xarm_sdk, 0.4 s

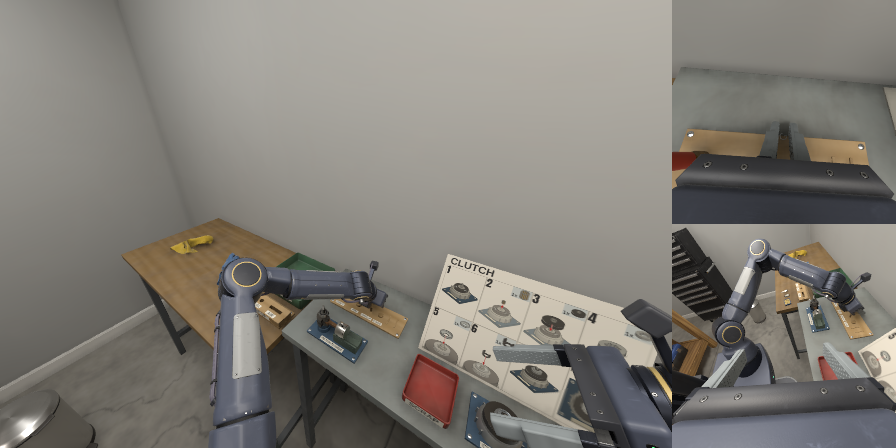R 310 -58 1226, -3 84 -54, 98 -8 -17, 110. L 649 239 929, 64 -4 -76, -7 -100 -1, 14. Base. Camera 51 48 1553, 76 46 -46, 52 -86 0
right.set_servo_cartesian([310.0, -57.8, 1226.0, -162.6, -55.4, 71.1])
right.set_gripper_position(850)
left.set_servo_cartesian([648.8, 238.9, 928.5, -179.4, -40.1, -4.1])
left.set_gripper_position(104)
base.move(0.0, 0.0, 0.0)

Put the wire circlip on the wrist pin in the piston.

right.set_servo_cartesian([309.9, -57.9, 1226.0, -162.7, -55.4, 71.1])
left.set_servo_cartesian([649.8, 239.0, 924.6, -179.9, -40.4, -3.8])
